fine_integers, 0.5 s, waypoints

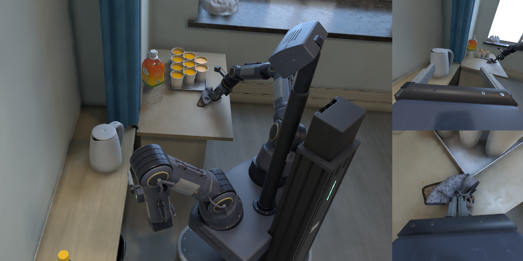R 646 -464 20, 48 14 -86, 28 -96 0, 3. L 321 267 239, 88 -48 -7, -48 -88 4, 110. Camera -473 954 1403, 48 -56 -67, -71 -70 9
64577,-46357,2016,-29337,-4129,-7887,310,32062,26682,23940,20125,-4711,18536,11000

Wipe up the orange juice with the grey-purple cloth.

62671,-43399,1823,-29352,-4104,-7884,0,32062,26692,23953,20110,-4713,18551,11000
